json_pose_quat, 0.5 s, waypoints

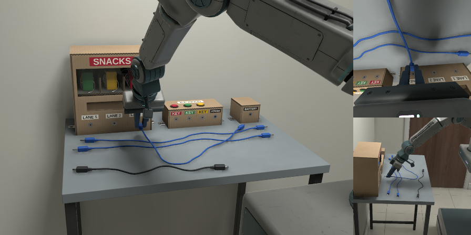R 719 288 48, 50 0 -86, -1 100 0, 12. Camera -286 460 441, 90 -26 -34, -26 -96 3
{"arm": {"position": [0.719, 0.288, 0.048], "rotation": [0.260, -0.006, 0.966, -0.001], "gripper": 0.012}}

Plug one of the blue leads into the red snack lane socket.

{"arm": {"position": [0.723, 0.288, 0.045], "rotation": [0.260, -0.001, 0.966, 0.001], "gripper": 0.000}}
